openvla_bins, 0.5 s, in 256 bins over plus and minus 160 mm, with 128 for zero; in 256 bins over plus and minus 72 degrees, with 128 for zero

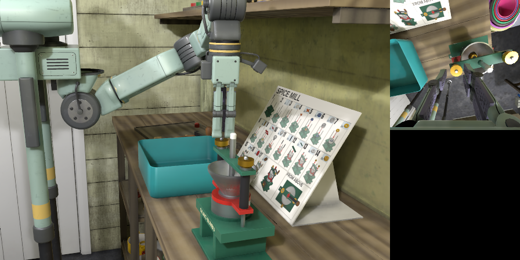R 58 -8 832, -1 97 26, 3 26 -97, 37. Base. Camera 448, 1 -97 -25

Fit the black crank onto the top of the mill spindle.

114 106 197 128 102 121 78 128 128 128
